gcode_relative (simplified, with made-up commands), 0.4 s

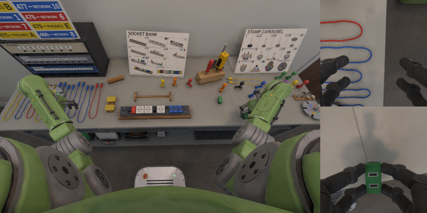R 447 -532 61, 1 0 -100, -20 -98 0, 18, tips 18 -17 145, 18 16 145, -18 17 146, -18 -17 146. L 435 491 126, 0 0 -100, -100 3 0, 74, tips 18 45 146, 18 -45 147, -18 -45 147, -18 45 147. Base. Camera 100 -2 797, 49 -1 -87, -2 -100 0

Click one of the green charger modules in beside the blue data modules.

T1 G91 G1 X6.5 Y65.9 Z63.8 A-0.2 B0.2 C2.0 S3.0
T1 M100 (thumb) 0.0 -5.0 2.5
T1 M100 (index) 0.0 7.3 4.6
T1 M100 (middle) 0.0 7.2 4.7
T1 M100 (ring) 0.0 -7.2 4.7
T2 G91 G1 X0.0 Y0.0 Z0.0 A0.0 B0.0 C0.0 S74.0
